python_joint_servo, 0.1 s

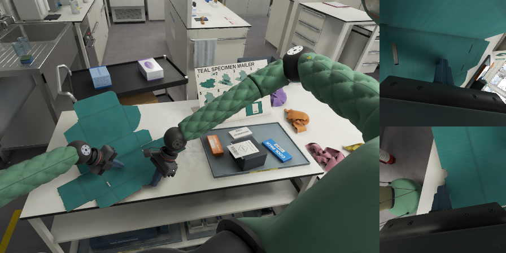R joints 86 22 -119 104 91 -33 -26, 633 122 20, -10 49 -87, 98 22 1, 0. L joints 66 55 -93 97 104 -37 41, 780 227 16, 18 -62 -76, 19 -74 65, 0. Torso joints 816. Base. Camera 43 235 774, 72 -32 -62, -39 -92 2
right.servo_j([1.501, 0.377, -2.080, 1.814, 1.589, -0.580, -0.453])
right.gripper.move(0.000)
left.servo_j([1.151, 0.954, -1.620, 1.687, 1.807, -0.639, 0.711])
left.gripper.move(0.000)
torso.move(0.816)
base.move(0.000, 0.000, 0.000)

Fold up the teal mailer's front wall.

right.servo_j([1.503, 0.407, -2.088, 1.881, 1.243, -0.495, -0.379])
left.servo_j([1.147, 0.948, -1.625, 1.681, 1.809, -0.647, 0.706])
torso.move(0.815)
base.move(0.000, 0.000, -0.001)
